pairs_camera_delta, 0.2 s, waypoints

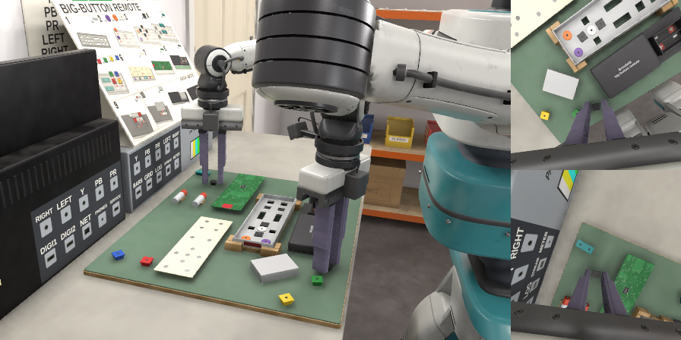R -96 17 1033, -3 93 36, 100 4 -2, 23. L 113 143 727, -4 93 35, 66 -24 71, 23. Base. Camera 1267, 3 -93 -36

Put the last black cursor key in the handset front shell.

R: position x=+0 y=+2 z=+1 rotation rx=-0.5 ry=+0.5 rz=+0.3 | L: position x=+0 y=+0 z=+0 rotation rx=+0.0 ry=-0.7 rz=-0.4 | base forward=+0 left=+0 turn_left=+0.0
